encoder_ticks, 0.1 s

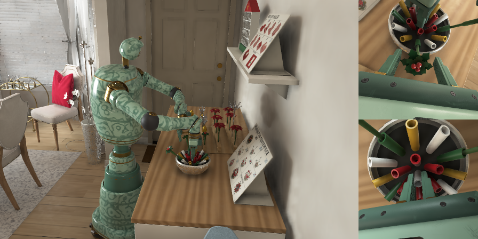R joints 77 44 -89 89 105 -94 77, 502 -250 904, 0 0 -100, 3 100 0, 15. L joints 71 15 -89 97 66 -52 34, 452 -126 954, 25 -65 -72, -93 -36 1, 68. Torso joints 373. Base. Camera 547 -1755 1691, -8 93 -35, 100 9 2
2926,2544,1038,3064,3242,978,2923,15,2856,2215,1036,3152,2803,1451,2431,68,373,0,0,2048

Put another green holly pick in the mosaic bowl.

2931,2548,1038,3073,3248,972,2930,0,2855,2216,1036,3155,2801,1451,2432,68,374,0,0,2048
